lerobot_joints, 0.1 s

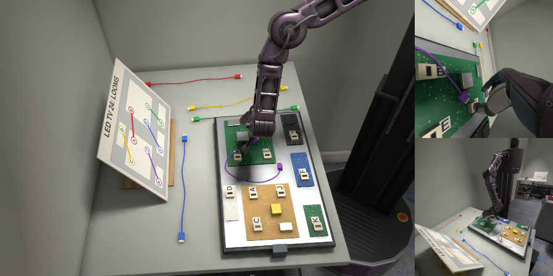R joints 63 44 -129 62 86 -74 131, 316 -415 106, -42 14 -90, -35 -94 1, 16, tips 12 19 104, 13 60 105, 5 37 63, -8 34 55, -17 33 50. Torso joints 926. Base. Camera 1019 -71 1040, -50 -38 -78, -55 83 -6
{"j1.pos": 63.3, "j2.pos": 43.9, "j3.pos": -129.4, "j4.pos": 61.7, "j5.pos": 85.9, "j6.pos": -73.7, "j7.pos": 130.7, "grip.pos": 20, "thumb_x.pos": 12.3, "thumb_y.pos": 19.4, "thumb_z.pos": 104.5, "index_x.pos": 12.8, "index_y.pos": 59.5, "index_z.pos": 105.0, "middle_x.pos": 5.4, "middle_y.pos": 36.6, "middle_z.pos": 62.6, "ring_x.pos": -8.1, "ring_y.pos": 33.8, "ring_z.pos": 55.4, "little_x.pos": -17.4, "little_y.pos": 32.8, "little_z.pos": 50.1, "t1.pos": 926.3, "forward.pos": 0.0, "left.pos": 0.0, "turn_left.pos": 0.0}

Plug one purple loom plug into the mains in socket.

{"j1.pos": 62.5, "j2.pos": 43.3, "j3.pos": -129.2, "j4.pos": 60.4, "j5.pos": 86.1, "j6.pos": -73.3, "j7.pos": 130.2, "grip.pos": 22, "thumb_x.pos": 12.3, "thumb_y.pos": 17.4, "thumb_z.pos": 104.5, "index_x.pos": 12.8, "index_y.pos": 61.5, "index_z.pos": 105.0, "middle_x.pos": 5.3, "middle_y.pos": 36.7, "middle_z.pos": 62.8, "ring_x.pos": -8.0, "ring_y.pos": 33.8, "ring_z.pos": 55.8, "little_x.pos": -17.2, "little_y.pos": 32.8, "little_z.pos": 50.2, "t1.pos": 926.2, "forward.pos": 0.0, "left.pos": 0.0, "turn_left.pos": 0.0}
